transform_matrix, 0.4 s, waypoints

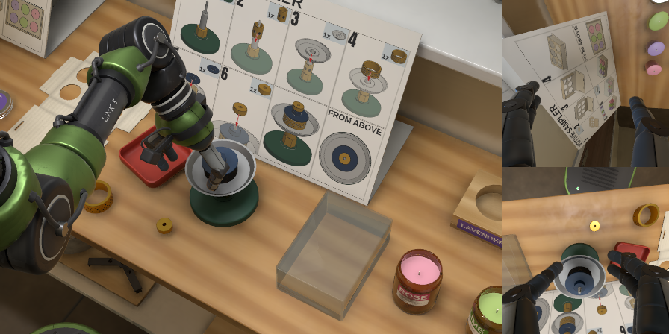R 415 -52 136, -2 5 -100, -31 95 5, 65, tips 0 -42 145, 12 40 147, -12 40 147. L 383 547 280, 35 29 -89, -94 11 -33, 126, tips 0 75 145, 12 -74 147, -12 -74 147. Base. Camera 39 -726 1154, 35 48 -80, 77 -64 -4
right matrix: -0.951 -0.307 -0.019 0.415 -0.308 0.950 0.046 -0.052 0.004 0.050 -0.999 0.136; gripper: 0.065; thumb: 0.000 -0.042 0.145; index: 0.012 0.040 0.147; middle: -0.012 0.040 0.147
left matrix: -0.001 -0.938 0.346 0.383 -0.952 0.107 0.287 0.547 -0.306 -0.329 -0.893 0.280; gripper: 0.126; thumb: 0.000 0.075 0.145; index: 0.012 -0.074 0.147; middle: -0.012 -0.074 0.147
base: 0.000 0.000 0.000

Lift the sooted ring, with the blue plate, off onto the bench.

right matrix: -0.821 -0.571 -0.017 0.473 -0.571 0.821 0.018 -0.051 0.004 0.024 -1.000 0.157; gripper: 0.066; index: 0.012 0.041 0.146; middle: -0.012 0.041 0.147
left matrix: -0.001 -0.938 0.346 0.383 -0.952 0.107 0.288 0.547 -0.307 -0.329 -0.893 0.280
base: 0.000 0.000 -0.001
